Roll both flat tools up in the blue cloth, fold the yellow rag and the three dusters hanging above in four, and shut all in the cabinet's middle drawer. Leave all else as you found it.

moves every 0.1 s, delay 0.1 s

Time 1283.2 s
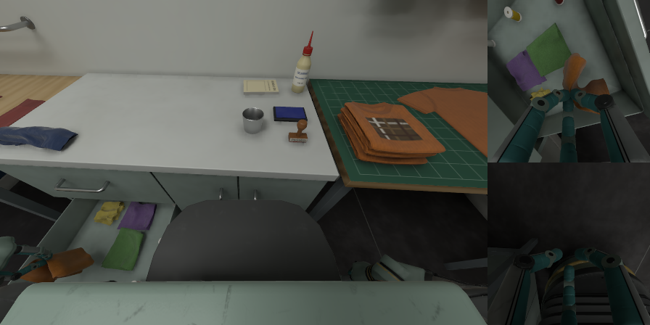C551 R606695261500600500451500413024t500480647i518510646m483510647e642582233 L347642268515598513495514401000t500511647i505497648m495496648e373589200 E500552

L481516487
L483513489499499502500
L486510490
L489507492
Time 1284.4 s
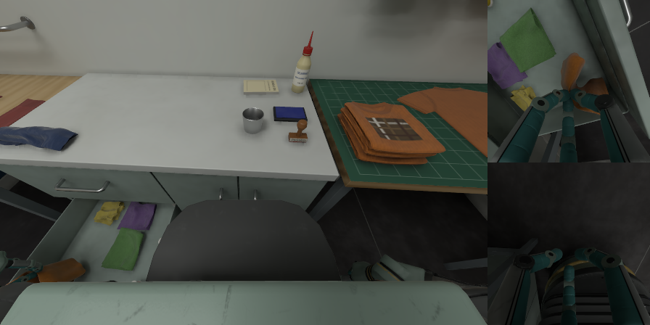C551 R606695261500600500451500413024t500480647i518510646m483510647e642582233 L339650262513599511495512401000t500511647i505497648m495496648e374590200 E500552

L500498501
hold
hold
hold
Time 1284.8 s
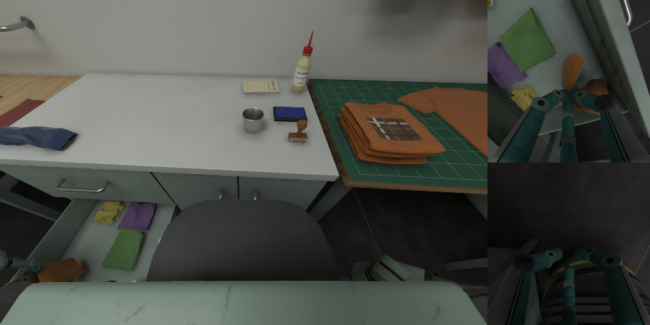C551 R606695261500600500451500413024t500480647i518510646m483510647e642582233 L338650262513599511495512401000t500511647i505497648m495496648e374590200 E500552

hold
hold
hold
hold
L500502500
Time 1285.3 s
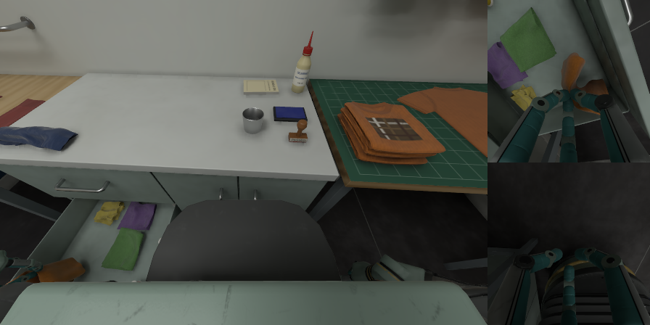C551 R606695261500600500451500413024t500480647i518510646m483510647e642582233 L338650262513599511495512401000t500511647i505497648m495496648e374590200 E500552

L500506500499500501500
L500512500497500501500
L499516501496500501500
L499516503495500501500
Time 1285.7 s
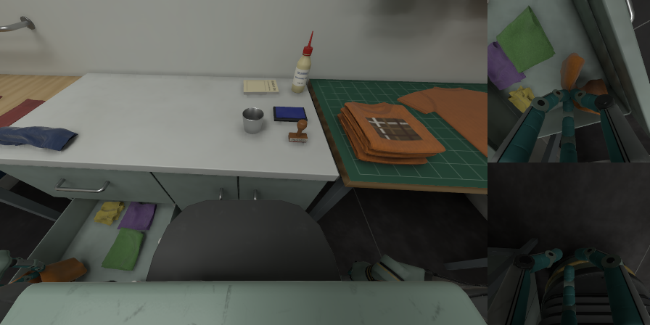C551 R606695261500600500451500413024t500480647i518510646m483510647e642582233 L338653262512599509495510401000t500511647i505497648m495496648e373591202 E500552

L499515505494500502500
L499511509493500502500
L500508514492500501500e487491521
L500505519492500501500e485489526
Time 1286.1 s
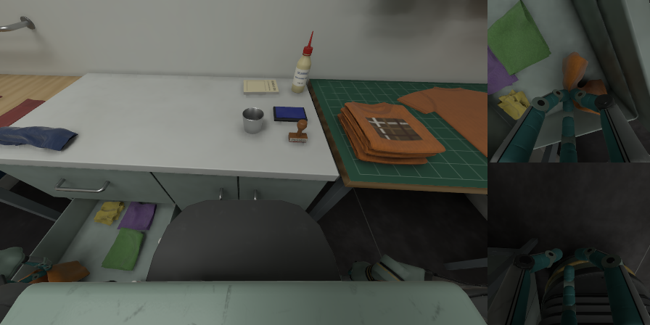C551 R606695261500600500451500413024t500480647i518510646m483510647e642582233 L338658264511599503495503400000t500511647i505497648m495496648e372591205 E500552

L500504522492500501500e485488529
L501504523493500501500e486489530
L501503523494500501500e487488530
L501503522e489490527
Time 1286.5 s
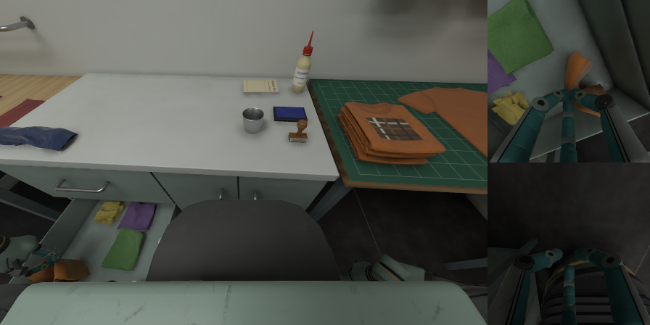C551 R606695261500600500451500413024t500480647i518510646m483510647e642582233 L338660272510599493495494400000t500511647i505497648m495496648e366587216 E500552

L500502521497500501500e493494525
L500503520498500501500
L501502520498500501500
L501502519498500501500
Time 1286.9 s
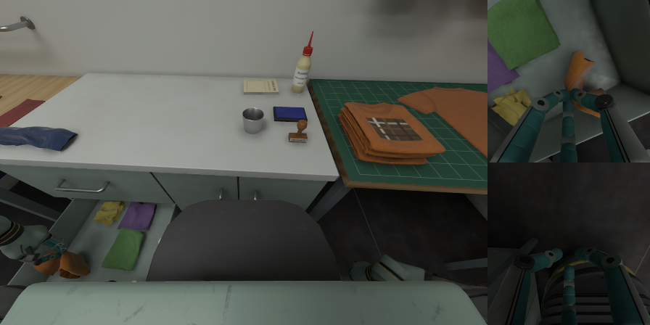C551 R606695261500600500451500413024t500480647i518510646m483510647e642582233 L338661278509599490495491401000t500511647i505497648m495496648e364586222 E500552

L501502517
L501501514499500501500
L501500510499500501500
hold
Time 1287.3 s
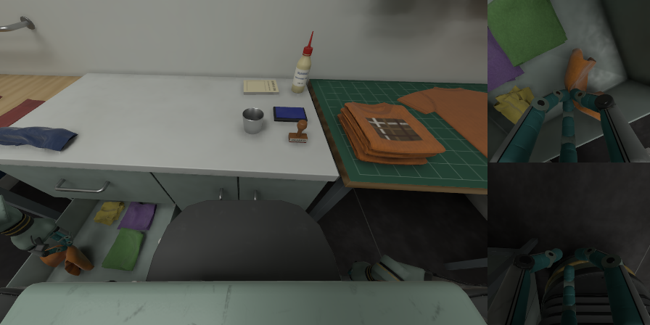C551 R606695261500600500451500413024t500480647i518510646m483510647e642582233 L338662284508599488495489401000t500511647i505497648m495496648e364586230 E500552

L500499502
L500499500
hold
hold
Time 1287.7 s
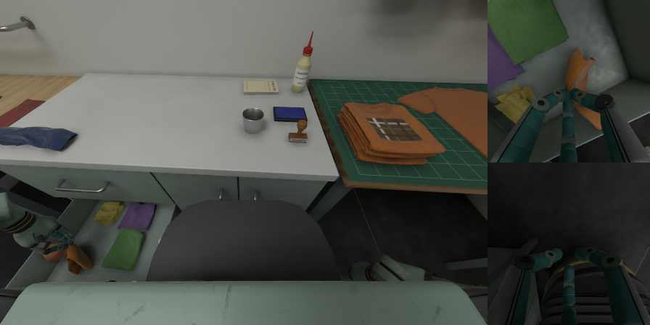C551 R606695261500600500451500413024t500480647i518510646m483510647e642582233 L338662284508599488495488401000t500511647i505497648m495496648e364586231 E500552

hold
hold
L501500502501500500500
L501501505502500500500
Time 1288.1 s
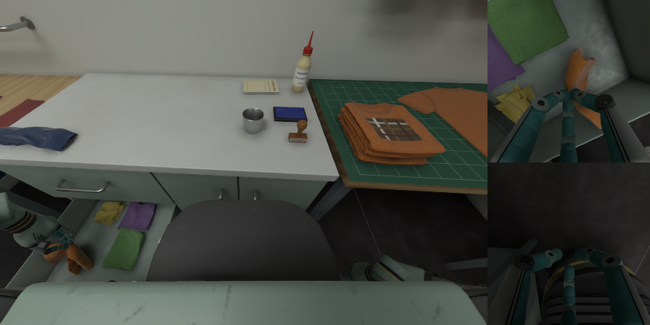C551 R606695261500600500451500413024t500480647i518510646m483510647e642582233 L338662285508599488495488401000t500511647i505497648m495496648e364586231 E500552

L501504510504500500500
L501507513506500500500
L501509515507500500500
L501510515508500501500
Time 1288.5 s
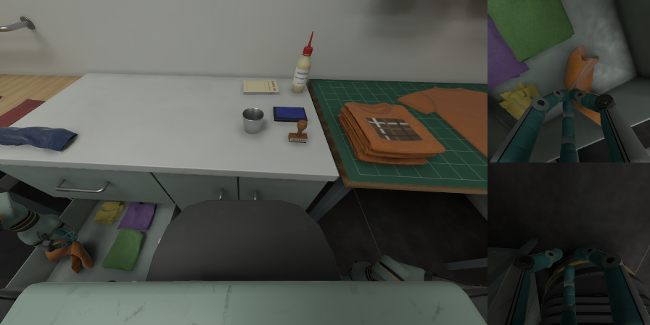C551 R606695261500600500451500413024t500480647i518510646m483510647e642582233 L339665289508599493495494400000t500511647i505497648m495496648e365589232 E500552

L501511515508500501500
L501512514508500501500
L501513514508500501500
L501514512508499501500
